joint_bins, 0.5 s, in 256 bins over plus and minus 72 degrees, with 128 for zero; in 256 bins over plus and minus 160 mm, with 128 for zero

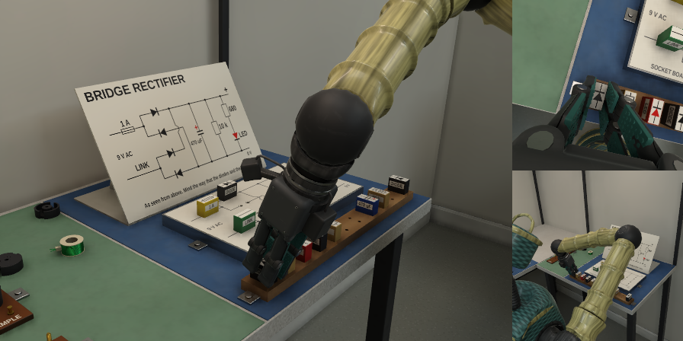R joints 119 1 73 104 92 74 106, 623 253 24, 38 -3 -92, -8 -100 0, 17. Torso joints 481. Camera 273 791 410, 53 -77 -36, -82 -58 2

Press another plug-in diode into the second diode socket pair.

131 131 132 127 132 130 121 0 128
